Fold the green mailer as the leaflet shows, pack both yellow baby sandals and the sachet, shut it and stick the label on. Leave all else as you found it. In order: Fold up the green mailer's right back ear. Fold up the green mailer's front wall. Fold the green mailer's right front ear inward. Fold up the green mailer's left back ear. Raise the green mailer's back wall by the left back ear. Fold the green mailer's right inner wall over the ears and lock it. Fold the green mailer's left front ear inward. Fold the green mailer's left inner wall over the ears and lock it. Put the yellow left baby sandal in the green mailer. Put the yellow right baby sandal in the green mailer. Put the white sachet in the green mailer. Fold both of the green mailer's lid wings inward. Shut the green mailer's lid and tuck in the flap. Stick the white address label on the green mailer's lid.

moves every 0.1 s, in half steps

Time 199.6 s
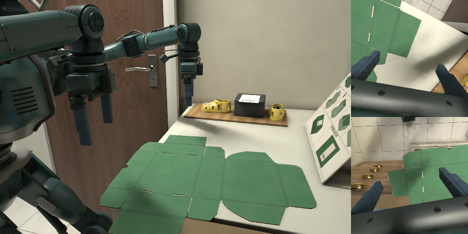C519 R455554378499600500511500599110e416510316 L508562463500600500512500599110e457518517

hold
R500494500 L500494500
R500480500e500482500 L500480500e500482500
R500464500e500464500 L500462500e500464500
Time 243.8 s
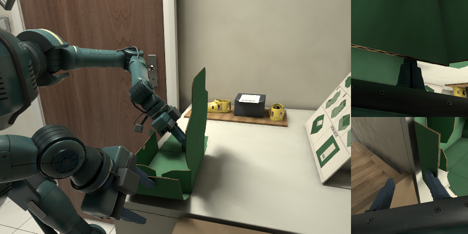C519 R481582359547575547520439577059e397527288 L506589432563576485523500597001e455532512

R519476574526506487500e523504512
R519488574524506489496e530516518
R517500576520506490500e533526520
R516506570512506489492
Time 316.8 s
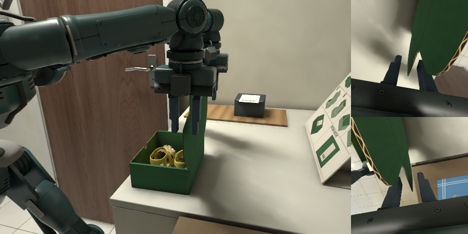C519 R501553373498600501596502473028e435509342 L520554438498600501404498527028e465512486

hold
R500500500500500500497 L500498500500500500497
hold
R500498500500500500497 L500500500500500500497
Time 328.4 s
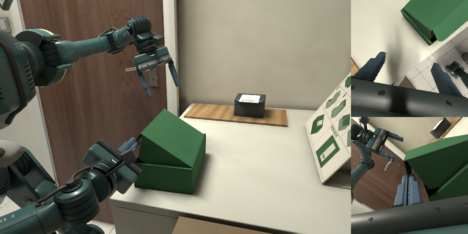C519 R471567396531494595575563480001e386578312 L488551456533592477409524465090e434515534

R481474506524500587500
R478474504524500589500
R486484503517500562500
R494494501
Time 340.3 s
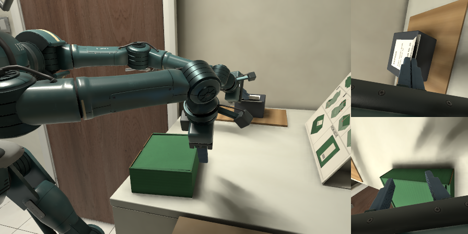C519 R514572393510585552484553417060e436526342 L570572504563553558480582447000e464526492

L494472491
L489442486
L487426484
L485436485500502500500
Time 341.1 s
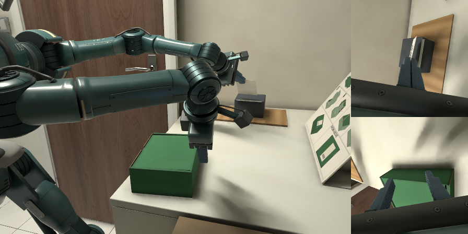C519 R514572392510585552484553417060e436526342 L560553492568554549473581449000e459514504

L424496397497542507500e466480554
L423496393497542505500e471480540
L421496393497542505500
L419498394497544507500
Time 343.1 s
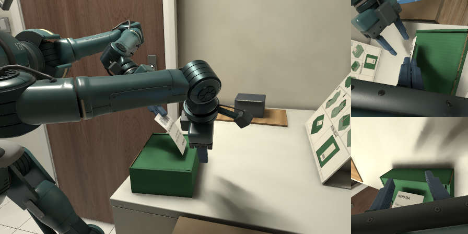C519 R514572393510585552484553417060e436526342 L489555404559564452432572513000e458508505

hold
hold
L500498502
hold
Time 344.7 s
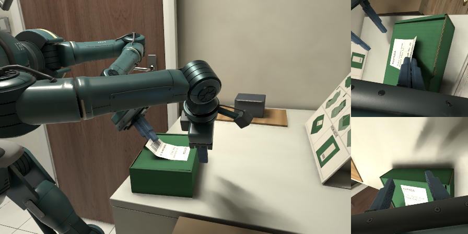C519 R514572393510585552484553417060e436526342 L482573406559564451432572513000e459519505

hold
hold
R479504517473500506480
R459506531445498511500
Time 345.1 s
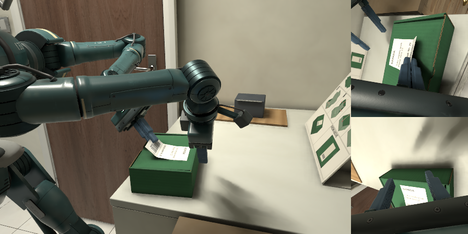C519 R512572393509588547483547414057e436525343 L482574406559564451432572513000e459519505

R449502541431498512500
R452506534435500511500
R460518524453500508500
R470532514473500506500
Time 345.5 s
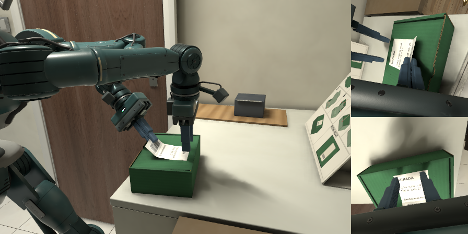C519 R503574401502600505481505402040e438517358 L482574406559564451432572513000e459519505

R483536506488500502500
R493532504
R498520500
hold
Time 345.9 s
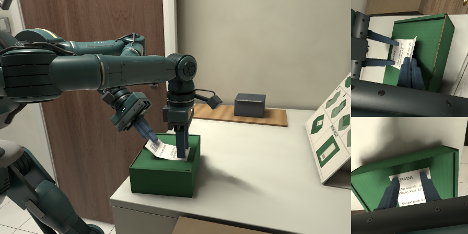C519 R501579401501600500481500402040e438519360 L482573406559564451432572513000e459519505

hold
L500500500500500500514
hold
hold
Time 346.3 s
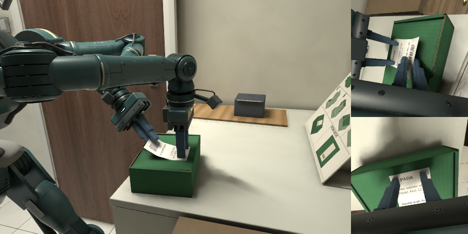C519 R501579401501600500481500402040e438519360 L482573406559564451432572513014e459519505

hold
L493494507500500502500
L476482523
L475470556508496509536
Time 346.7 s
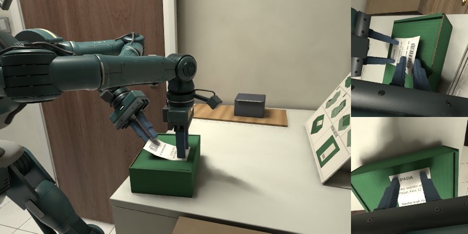C519 R501579401501600500481500402040e438519360 L480572408559565451432572513014e458518507

L490462594520488520500
L508456623531482531500e438438568
L515454634536480538500
R500500500 L515454638538480539500
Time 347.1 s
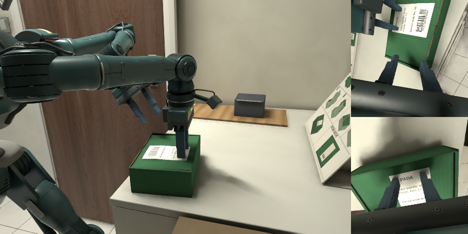C519 R501579401501600500481500402040e438519360 L480563431550582471419556517046e447508521

R500482500 L514454638538480539500
R480474504 L510464608529484531500
R447482511 L503480556516492517500
R439508510
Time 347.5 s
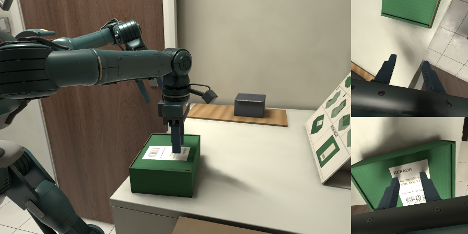C519 R496576402501600500481500402040e438516354 L482556452534594492408534517050e440506527

R464528505
R490532502
R500520500
R500500500
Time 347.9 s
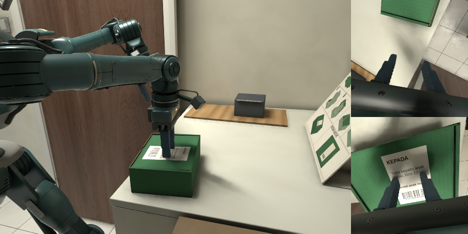C519 R491580403501600500481500402040e437517351 L482556452533594493408534518050e440506527

R500480500
R480472504
R445480511
R435508511
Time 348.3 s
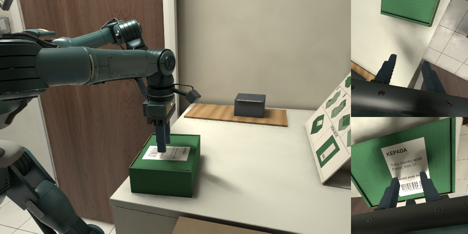C519 R486576404500600500481500402040e437515347 L482556452533594493408534518050e440506527

R462530506
R490534502
R500520500
hold
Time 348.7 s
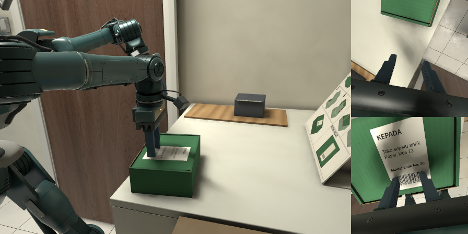C519 R481580405501600500481500402040e436516345 L482556452533594493408534518050e440506527

hold
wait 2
R500478498500498502500
R500448490502496502520e494466489
R499434464504488499500
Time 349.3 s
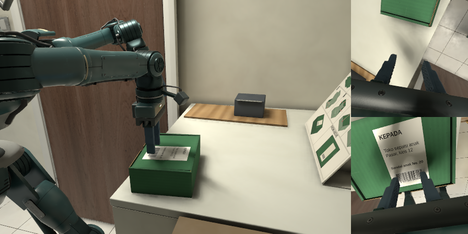C519 R481575404500600500482500402045e436513344 L482556452533594493408534517050e440506527

R495444434505480497500
R494458411507474496500
R495464403509472496500
R492466402509470496500
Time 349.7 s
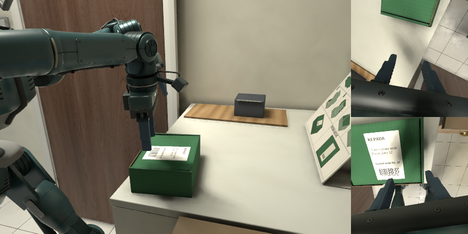C519 R480566388502600505499505400060e430508328 L482556452533594493408534518050e440506527

R492464402509470496500
R492466402507470496500
R492466402507472496500 L500500500
R492466402507472496500
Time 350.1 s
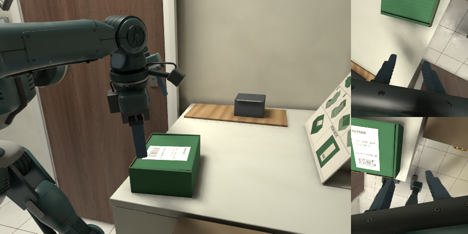C519 R478558367504599512521511403060e420508311 L482556452533594493408534518050e440506527

R492468408507472496500
R496480440505482497500
hold
hold
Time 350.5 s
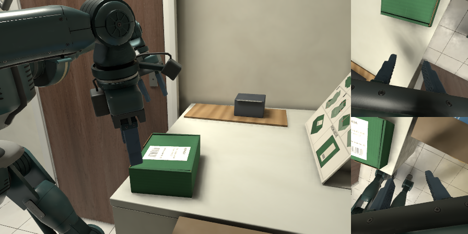C519 R477554354504598517534515407060e413509304 L482556452533594493408534518050e440506527

hold
hold
hold
hold
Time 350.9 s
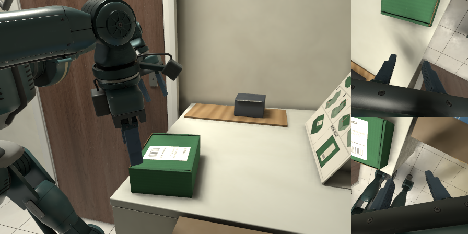C519 R477554355504598517533515407060e413509304 L482556452533594493408534518050e440506527

hold
hold
hold
hold
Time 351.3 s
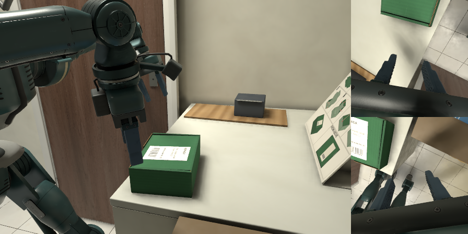C519 R477554355504598517533515407060e413509304 L482556452533594493408534518050e440506527

done
